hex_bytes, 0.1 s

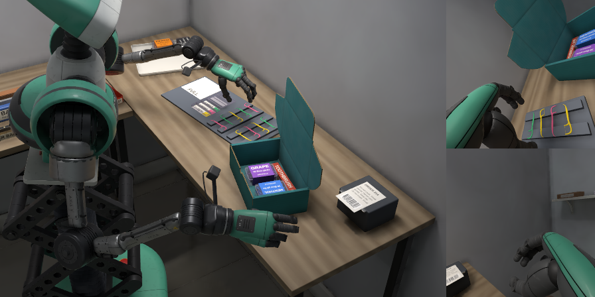R 145 926 932, 68 58 45, 71 -40 -57, 24, tips 15 27 124, 24 66 125, 6 66 125, -10 41 66, -22 39 59. L 58 993 1573, 35 94 -2, -85 32 42, 66, tips 15 -6 125, 24 -87 125, 6 -87 125, -10 -40 66, -22 -39 59. Base. Camera 1120, 0 61 80, 100 0 0

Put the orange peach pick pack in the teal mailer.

800800800800800800BF48008008008008008008008008008008008008008008007148AA7FD7FB7DD71A4EA800800800800800800800800800800800800800800800800800800
